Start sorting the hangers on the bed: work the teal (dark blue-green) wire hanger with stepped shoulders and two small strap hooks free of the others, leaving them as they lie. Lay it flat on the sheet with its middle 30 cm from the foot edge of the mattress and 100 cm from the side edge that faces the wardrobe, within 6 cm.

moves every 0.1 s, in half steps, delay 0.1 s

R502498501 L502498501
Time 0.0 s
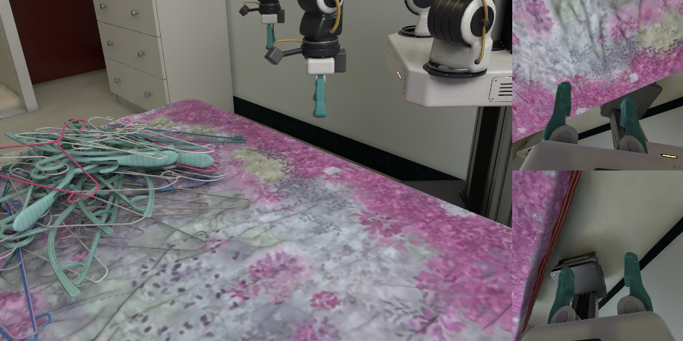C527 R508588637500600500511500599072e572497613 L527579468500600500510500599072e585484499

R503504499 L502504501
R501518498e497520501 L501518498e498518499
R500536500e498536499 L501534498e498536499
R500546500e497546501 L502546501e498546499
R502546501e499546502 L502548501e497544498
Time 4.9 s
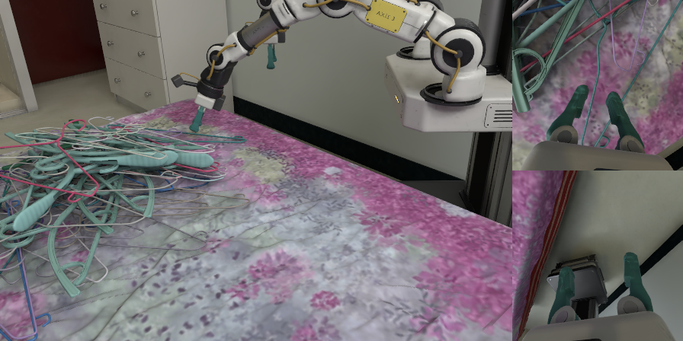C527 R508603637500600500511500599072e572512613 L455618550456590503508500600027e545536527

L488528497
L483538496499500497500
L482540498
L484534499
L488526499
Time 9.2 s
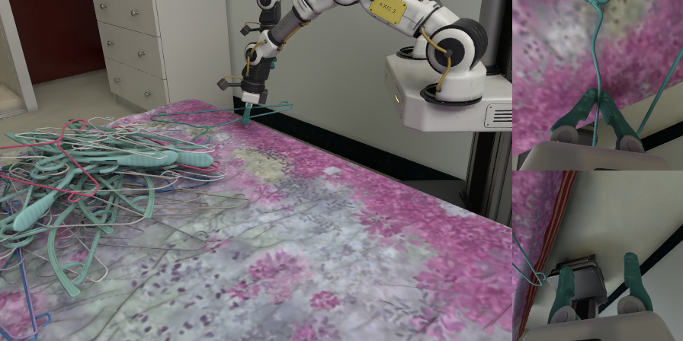C527 R508603637500600500511500599072e572512613 L489628575477597501500499600000e556529541

L557492427503484488500
L556490429501486488500
L546492440500488490500
L538494451500490493500
L525496466502492494500
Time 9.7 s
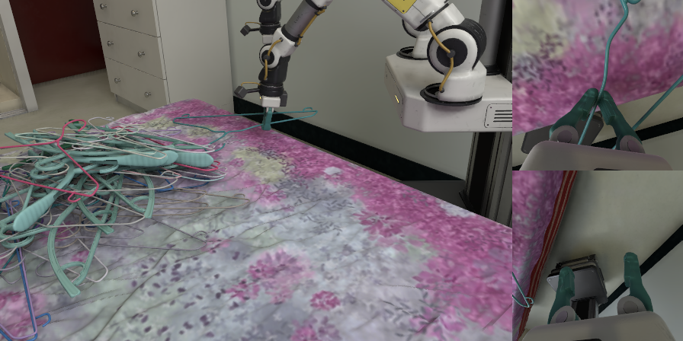C527 R508603637500600500511500599072e572512613 L503627559486599501488497599000e560518533

L516496480
L508496488
hold
hold
hold
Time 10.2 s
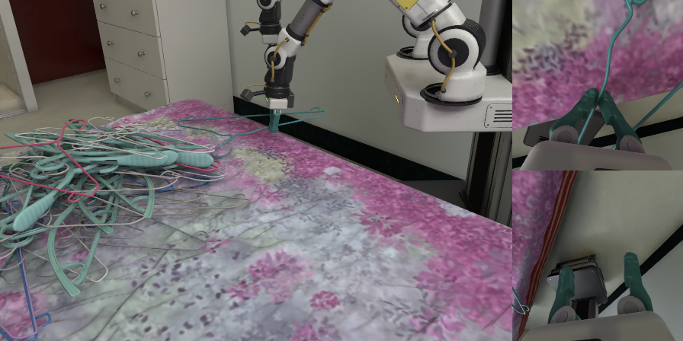C527 R508603637500600500511500599072e572512613 L506626555488599501485497599000e561517531

L507498493
L514498483
L525498466
L538498451499500497500
L552498434
L563498422499500494500
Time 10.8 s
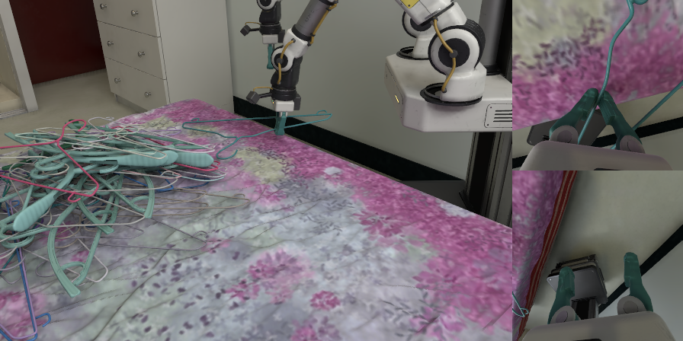C527 R508603637500600500511500599072e572512613 L512626547488599501485497599000e564512526

L570500415497502493500
L573500412498504492500
L573498412498506492500
L571498413498506492500
L573500412498506492500
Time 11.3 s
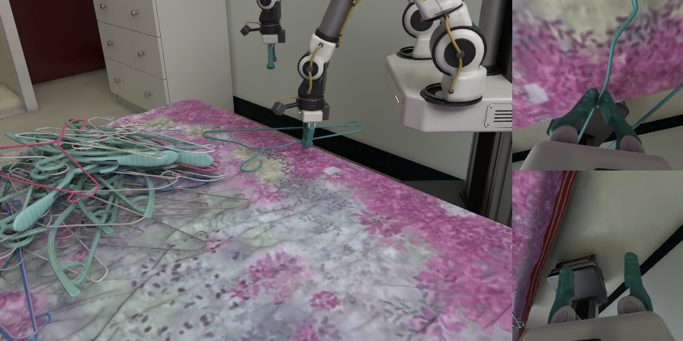C527 R508603637500600500511500599072e572512613 L528626527493600501488498599000e570506517

L571500410498508492500
L569500414497510493500
L548498436
L524498468499504497500
hold
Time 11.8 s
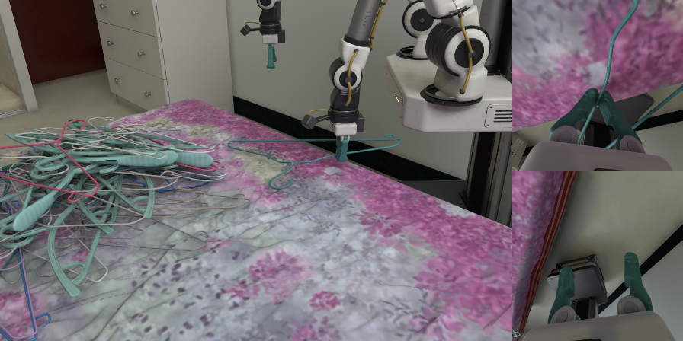C527 R508603637500600500511500599072e572512613 L545626506498600500495500600000e576502506

hold
hold
hold
L502500489
L502500482
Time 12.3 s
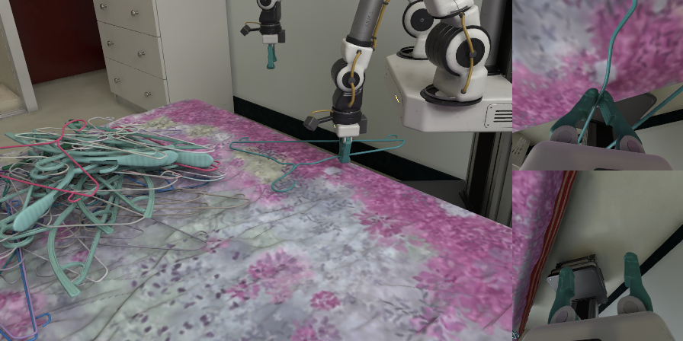C527 R508603637500600500511500599072e572512613 L546626505499600500496500600000e576502506

L503500485
L502498494498500499500
hold
hold
hold
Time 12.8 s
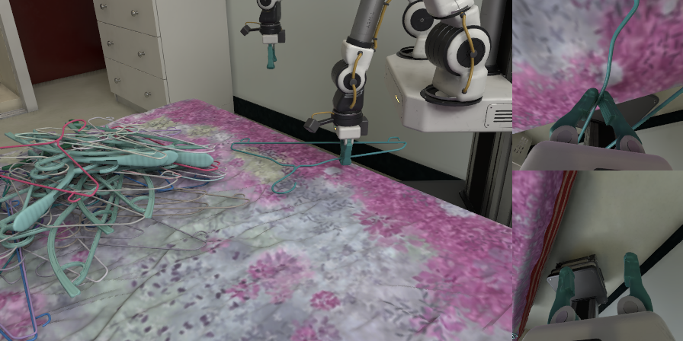C527 R508603637500600500511500599072e572512613 L546626503500600500496500600000e576502505

hold
hold
L502500501
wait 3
L503498492
L504498483
hold
hold
L501498498
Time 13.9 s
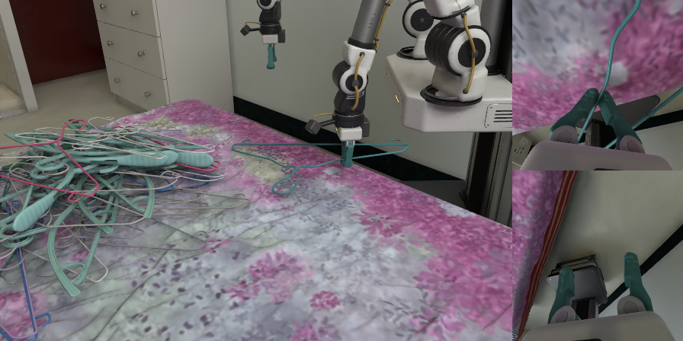C527 R508603637500600500511500599072e572512613 L547626501500600500495500600000e576502504

hold
hold
hold
L503500492502500497500
L505500482502500494500
L509498465504500491500
